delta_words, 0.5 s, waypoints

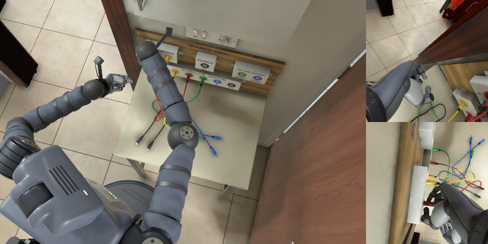R -126 1170 660, -42 64 64, 59 73 -34, 7, tips 16 31 107, 18 63 108, 7 44 70, -10 40 63, -21 40 57. L -211 1262 604, 84 48 26, 54 -66 -52, 11, tips 17 -29 107, 17 -65 108, 7 -43 74, -10 -40 66, -21 -39 59. Base. Camera 1368, 0 95 31, 100 0 0

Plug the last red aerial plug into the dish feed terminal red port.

R right 1 tipaway 0 open 5t502497500i500504500m499500505r500500505l500500502 L right 0 close 1t501501500i500500500m500500500r500500500l501500499 B500500500
